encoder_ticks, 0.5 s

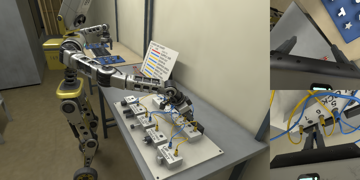R joints 77 51 -80 36 94 -48 -15, 642 -542 979, 59 -4 -81, 7 100 0, 11. L joints 106 106 -93 125 94 -103 -21, 260 440 1066, 0 0 -100, 64 77 0, 110. Torso joints 475. Base. Camera 261 -1129 1491, 15 86 -49, 99 -17 0
2920,2625,1137,2457,3123,1504,1874,11,3254,3257,992,3470,3112,878,1813,110,475,0,0,2048

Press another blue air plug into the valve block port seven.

2913,2653,1141,2486,3122,1505,1878,0,3254,3257,992,3470,3113,878,1813,110,475,0,0,2048
